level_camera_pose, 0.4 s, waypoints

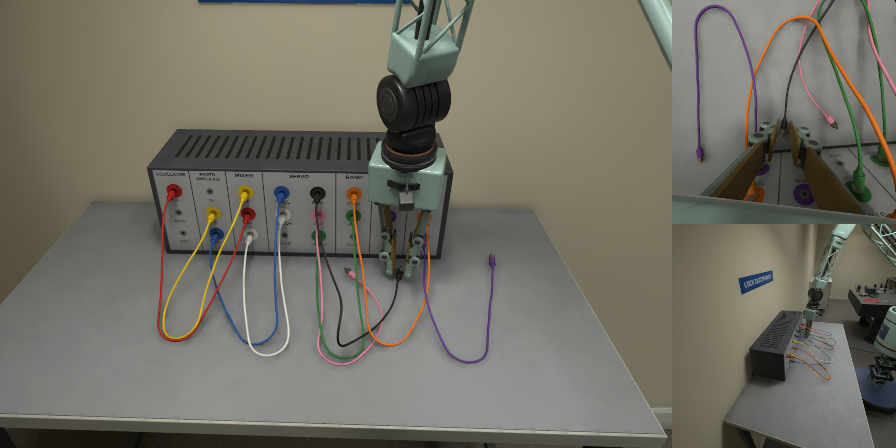R 126 579 745, 3 99 10, -96 0 27, 22. Base. Camera 619, 0 55 84, 100 0 0
R532645436503599510404500527022 B500500500

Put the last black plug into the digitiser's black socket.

R532648436503599512404500526022
